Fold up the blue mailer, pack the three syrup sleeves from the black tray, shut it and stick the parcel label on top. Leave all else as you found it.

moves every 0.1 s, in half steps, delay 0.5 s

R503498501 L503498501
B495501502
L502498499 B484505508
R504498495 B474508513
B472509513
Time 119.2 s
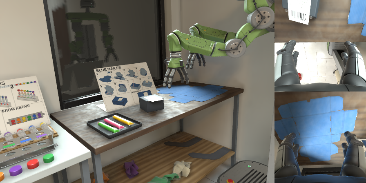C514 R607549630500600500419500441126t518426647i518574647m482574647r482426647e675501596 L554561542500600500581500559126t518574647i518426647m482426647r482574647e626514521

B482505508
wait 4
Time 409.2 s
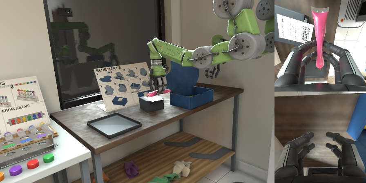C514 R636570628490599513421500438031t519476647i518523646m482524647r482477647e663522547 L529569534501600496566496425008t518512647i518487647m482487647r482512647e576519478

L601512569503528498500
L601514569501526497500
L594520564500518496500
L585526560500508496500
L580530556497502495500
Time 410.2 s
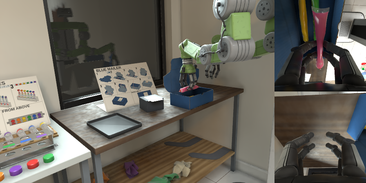C514 R636570628490599513421500438031t519476647i518523646m482524647r482477647e663522547 L579575568503600495562494422008t518512647i518487647m482487647r482512647e588518493

L498556497502500499500
L496546500506500503500
L496526500
L497512499
hold
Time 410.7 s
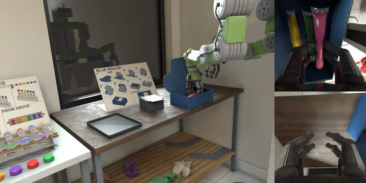C514 R636570629490599513421500438031t519476647i518523646m482524647r482477647e663522547 L591590573509599487561484422008t518512647i518487647m482487647r482512647e591519504

hold
hold
hold
Li500498501
hold
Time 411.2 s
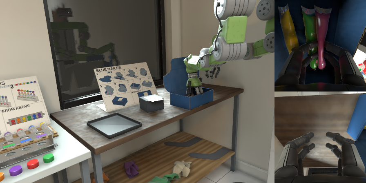C514 R636570628490599513421500438031t519476647i518523646m482524647r482477647e663522547 L591598574508599489561487422006t518512647i518490645m482490646r482513647e590523505

hold
L498502497
hold
hold
hold
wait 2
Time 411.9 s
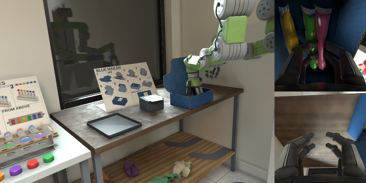C514 R636570628490599513421500438031t519476647i518523646m482524647r482477647e663522547 L590598574508599490561487422005t518512647i518491645m482491646r482513647e590523504

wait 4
L497504499t501500500i500497501m500497501r500498499
L495502503t501505500i500492501m500492501r500504499
L493498504t500510500i500487501m500487501r500509499
L491490505t500510499i500486501m500486501r500509499
L492464507500500500500t500508499i500485502m500485501r500508499
L491434505503502501500t500506499i500487502m500487501r500504500e499484498
L481406490506508503500t500501500m500491501
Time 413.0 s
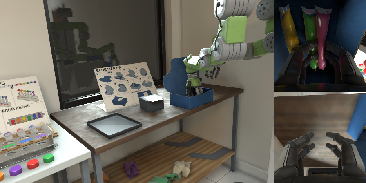C514 R636570628490599513421500438031t519476647i518523646m482524647r482477647e663522547 L590598574508599490561487422006t518513647i518490645m482491646r482514647e590523505

L465396471510516506500i500499500m500499500
L440412451510534506500i500503500m500502500r500499500
L420440435506550503500m500503500
L405466425503562501500
L399480424502570499500m500502500
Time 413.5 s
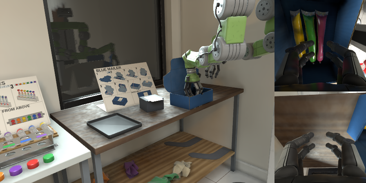C514 R636570629490599512421500438031t519476647i518523646m482524647r482477647e663522547 L588588576508599491560488421036t518526646i518474647m482474646r482525646e590521505

L397488423501572497500m500501500e475522456
L397490420499572498500
L397488420499572498500
L397486420502572499500
L397490420502572499500e478496473
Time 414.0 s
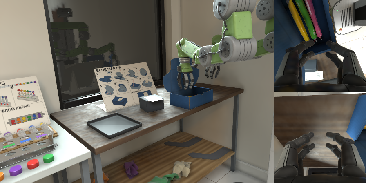C514 R636570628490599513421500438031t519476647i518523646m482524647r482477647e663522547 L570571562503600497525496403033t518524646i518476647m482475647r482524646e587519491

Re500496500 L407490424499566498500e479484480
L440492451500544500500e483488491
L477500479e492500498
Le497500502
L502498499498500501500
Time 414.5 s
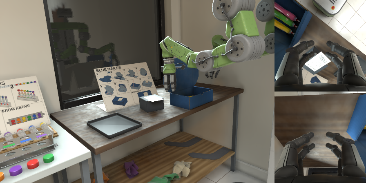C514 R636570628490599513421500438031t519476647i518523646m482524647r482477647e663522547 L543568543503600498462499407032t518524646i518476647m482476646r482524646e581524481

hold
hold
hold
hold
L498500497
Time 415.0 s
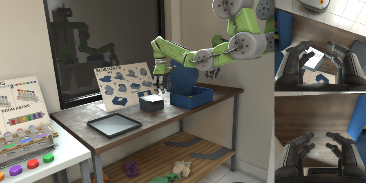C514 R636570628490599513421500438031t519476647i518523646m482524647r482477647e663522547 L533567534503600497440499420032t518524646i518476647m482476646r482524646e578522478

hold
hold
hold
B497498500
B487493500
B474485499
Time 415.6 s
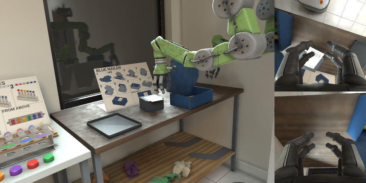C514 R636570628490599513421500438031t519476647i518523646m482524647r482477647e663522547 L533567534503600496440499420032t518524646i518476647m482476646r482524646e578522478

B461478499
B452472499
B448470499
B449471498
B456474498
B465480499
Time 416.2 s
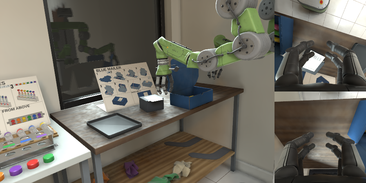C514 R642570626491599512421501438031t519476647i518523646m482524647r482477647e668522545 L539568532504600496440499420032t518524646i518476647m482476646r482524646e583522475

B478487500
B491495500
hold
hold
hold
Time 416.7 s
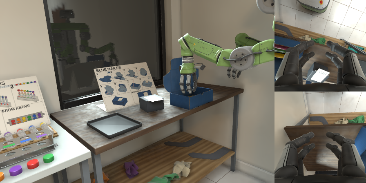C514 R673569614490599513421500439031t519476647i518523646m482524647r482477647e696522535 L569567521502600496439499420032t518524646i518476647m482476646r482524646e610522465

hold
hold
hold
hold
hold
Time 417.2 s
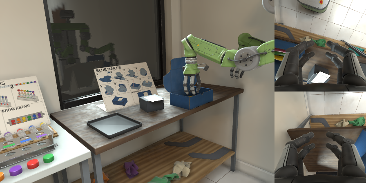C514 R675570614491599513421500439031t519476647i518523646m482524647r482477647e702522532 L571568520503600496439499420032t518524646i518476647m482476646r482524646e616522463

hold
R493496500500496500500 L496496505503506501500
R458478499502478503500 L481474534510532501500
R418458499503458505500 L462452566518562503500
R394448501502448508500 L450442586522578506500
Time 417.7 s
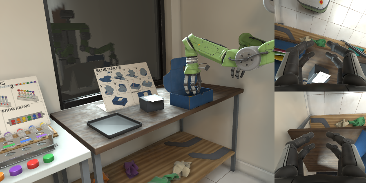C514 R676570613490599513421500439031t519476647i518523646m482524647r482477647e702522532 L572567520503600496439499420032t518524646i518476647m482476646r482524646e616522463

R389448504502446508500 L448442590524582505500
R391448503502444508500 L448440590524582505500
R393448502502444508500 L449440587524582505500
R393448499502446508500 L449438587525582507500
R393446499503446510500 L450440586526582506500
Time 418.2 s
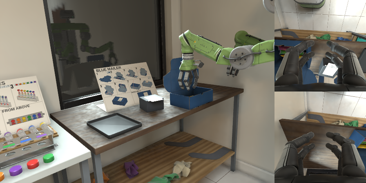C514 R664564613486598512435499424031t519476647i518523646m482524647r482476647e699520534 L566561529502600504419504442032t518524646i518476647m482476646r482524646e612521468

R394446501503446510500 L454450580523582503500
R394448504503444510500 L458464571518584503500
R398454508502438508500 L466484554513582502500
R409464511501430506500 L477502536505574501500
R436484516503426505500 L489508518503550501500
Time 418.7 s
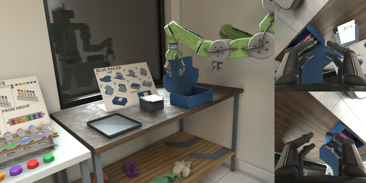C514 R635551614476597503479498402032t519476647i518523646m482524647r482476647e688511545 L553546554508597521401505513032t518524646i518476647m482476646r482524646e597514484

R464500518502430503500 L499502505501526502500
R486506512501452502500 L503500498
R499500505501474502500 L505496497501502502500
hold
hold
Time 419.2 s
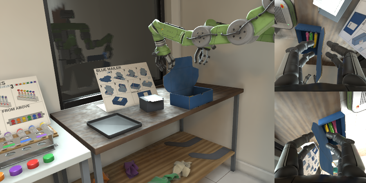C514 R609540616472595488535499407032t519476647i518523646m482524647r482476647e672497559 L544541569523595520433501574032t518524646i518476647m482476646r482524646e581497499

hold
hold
hold
R502500496
hold
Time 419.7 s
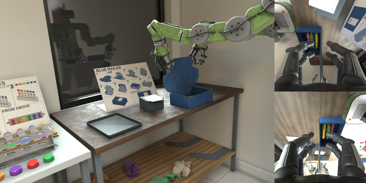C514 R605541619476595481563500422032t519476647i518523646m482524647r482476647e665488567 L544541570524595519438500579032t518524646i518476647m482476646r482524646e580494500

R504500495 L507498496
hold
hold
hold
R503526501t500503500i500498500m500497500r500503500 L503526501t500497500i500503500m500503500r500498500
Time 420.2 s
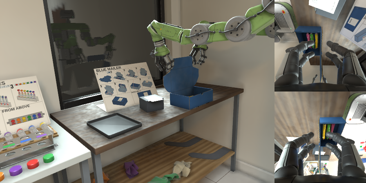C514 R605542619476595481562500422032t519476647i518523646m482524647r482476647e665488567 L544542570524595519438500578032t518524646i518476647m482476646r482524646e580494500

R504554502499500498500t500505500i500495500m500495500r500505500 L502554503499502498500t500495500i500505500m500505500r500495500
R504566500m500495500 L502566503i500505500
R502558499t500505500i500495500m500495500r500505500 L501556502t500495500i500505500m500505500r500495500
R502538496t500505500i500495500m500495500r500505500 L502538496t500495500i500505500m500505500r500495500
R504518495t500505500i500495500m500495500r500505500 L504518495t500495500i500505500m500505500r500495500
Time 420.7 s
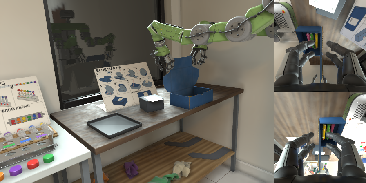C514 R605542619476595481562500422031t519476647i518523646m482524647r482476647e665489567 L544542570524595519438500578032t518524646i518476647m482476646r482524646e580495500

Rt500505500i500495500m500495500r500505500 Lt500495500i500505500m500505500r500495500
R504500495t500505500i500495500m500495500r500505500 L504500495t500495500i500505500m500505500r500495500
Rt500505500i500495500m500495500r500505500 Lt500495500i500505500m500505500r500495500
Rt500505500i500495500m500495500r500505500 L502498496t500495500i500505500m500505500r500495500
Rt500505500i500495500m500494500r500505500 Lt500495500i500505500m500505500r500495500
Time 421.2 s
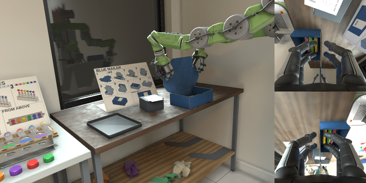C514 R605556620477595480562499422017t519484646i518517646m482517647r482483647e665494568 L544556571525595518439501579017t518516646i518483647m482483647r482517646e580498501

R504498495500504500500t500505500i500495500m500494500r500505500 L504496495500498500500t500495500i500505500m500505500r500495500
R506498490500514500500t499500500i500498500m500499500r500505500 L507498492500486500500t500499500i500505500m500505500r500495500
R510500485500528500500t500512494i500483491m500482490r500517491 L512500489500472500500t500494497i500510496m500509496r500491496
R513502479500544500500t500523485i500468478m500466477r500532478 L518500483500456500500t500482490i500526484m500525485r500475485
R513502474500556500500t500532478i500459467m500457465r500541466 L523502480500444500500t500470481i500538471m500539471r500462472e535570468
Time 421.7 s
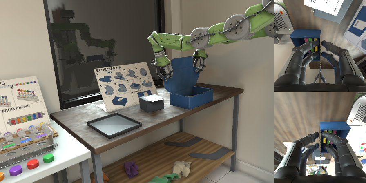C514 R606557620477595480562499422003t519491647i518510647m482510647r482490647e665495568 L544557571525595519439501579003t518509647i518490647m482490647r482510647e580499501

R511500471501564502500i500460469r500539468 L527500480501436502500t500468478i500540468m500542467r500460468
R509500467501566502500t500530480i500461470m500458467r500538470 L529500483501432502500m500541468r500461469
R504500467501568502500 L530500488502432499500i500539469
R501500469500568500500 L531500494502432499500r500462470
R495500471498568501500 L530500499500432500500
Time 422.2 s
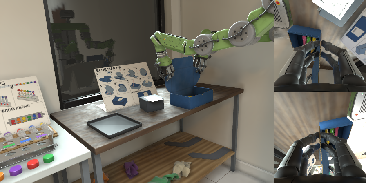C514 R607557617473595487541499409000t518494646i518506645m482507646r482495646e668501563 L546557569520595524422501562000t518507647i518494646m482493646r482506646e584506497

R492500470499568503500 L531500501500432500500
R490502471501568502500e500522461 L532500503502434499500
R488502470502566503500e497520463 L533502504504434500500
R488504470504562507500e500522461 L533504504508436502500
R491506468509558511500 L532506503512442505500
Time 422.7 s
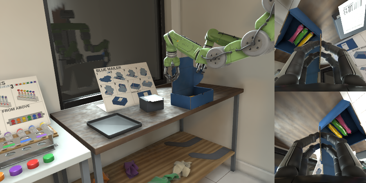C514 R608557610470595506483501402000t518494646i518506645m482507646r482495645e675513549 L552557566501595532400499507000t518506646i518495646m482494646r482506645e595522489

R496510470512548514500 L531508498517452509500
R500512472514536517500 L529512495520464511500
R500516479516524523500 L520514495525476511500
R498518489518512527500 L511518498528488509500
R498522497519502528500 L504522502532498512500
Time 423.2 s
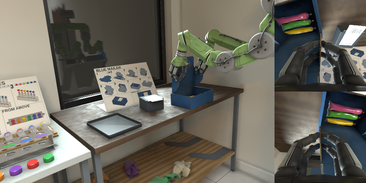C514 R606558604475594525431500428000t518494646i518506645m482507646r482495646e676518538 L559558566482594530414500450000t518506646i518494646m482494646r482506645e606527486

R497524502521498529500 L499526503535502512500
R498526504521496529500 L499528503536504514500
R498528504524494530500 L498530504534506515500
R496530505524494530500 L494530506534506515500
R496530505524494530500 L494532506534508515500
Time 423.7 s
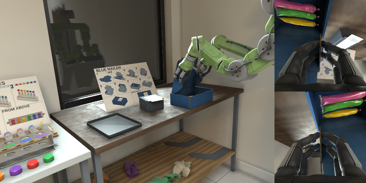C514 R606561600467584543415493447000t518494645i518506645m482507646r482495646e683528526 L563560566466584543429507430000t518506646i518494646m482494646r482506645e616536476

R495530507524492530500 L492534507535508517500
R495532507524492530500 L492534507533508518500t500471481m500541468r500462471
R494530510523494528500 L492534509531506517500
R494528510523494524500 L492532509528504516500
R493524508520496519500 L493526508522504515500
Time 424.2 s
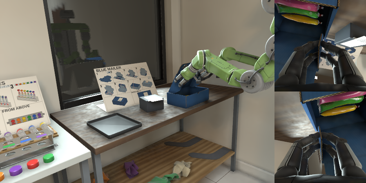C514 R605567601446563556420483442000t518494645i518506645m482507646r482495645e695538517 L562566567459563566425518436000t518506645i518494646m482493646r482505645e623545461

R494516506515500514500 L494520506518502511500
R497508502509500508500 L497512502510500506500
Li500541468m500542466r500463472
hold
hold
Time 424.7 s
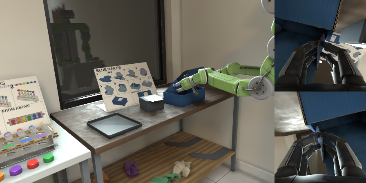C514 R603574604431538562428478434000t518495645i518507646m482507646r482495645e702545512 L560573570456537581419522446000t518506645i518494646m482493646r482505645e627550452

hold
Rt500528481i500460469m500457466
R500494500
hold
hold
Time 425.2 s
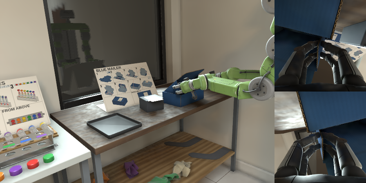C514 R602576604430531564429479433000t518495645i518507646m482507646r482495645e702546512 L559575570455531583418522447000t518506645i518494646m482493646r482505645e627551452

L502500499
hold
Rt500522486i500468478m500465476r500530480
Rt500508496i500488495m500487494r500511495
Rt500499500i500500501m500501500r500499500
